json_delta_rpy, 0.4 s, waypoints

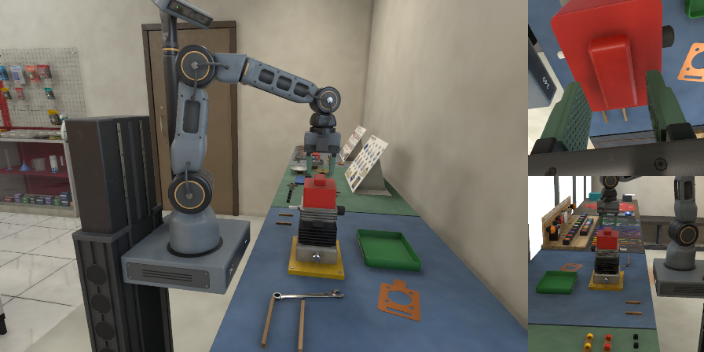R 404 98 275, 0 -1 -100, 100 1 0, 50. Base. Camera 382 -715 456, -16 96 -25, 99 17 1

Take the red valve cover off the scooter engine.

{"arm": {"position": {"x": 1.5, "y": 4.5, "z": -26.7}, "rotation": {"roll": 0.2, "pitch": -0.1, "yaw": 0.0}}}
